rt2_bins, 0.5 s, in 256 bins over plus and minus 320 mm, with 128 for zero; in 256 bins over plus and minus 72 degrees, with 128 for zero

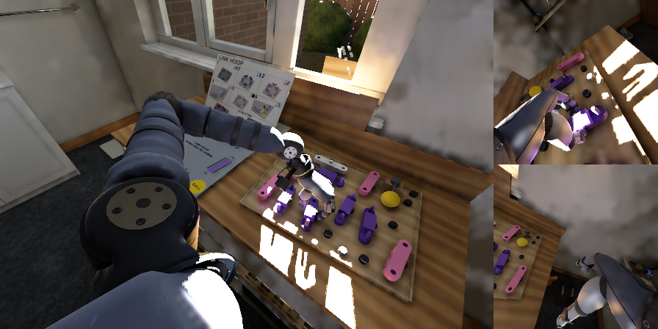R 500 -97 1061, 0 0 -100, 100 0 0, 96, tips 15 -12 123, 21 106 124, 4 106 125, -13 107 122, -28 104 102. L 456 251 762, 0 0 -100, -51 86 0, 31, tips 15 -22 124, 24 -69 125, 7 -68 125, -10 -40 63, -21 -39 57. Head 56 43. Camera 97 69 1283, 41 60 -68, 83 -56 0

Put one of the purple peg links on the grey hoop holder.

0 128 128 128 128 128 128 0 128 128 128 128 128 128 128 128 128 128 128 128 128 128 128 128 128 146 128 128 128 212 128 128 128 128 129 128 128 128 128 128 128 126 128 128 127 128 128
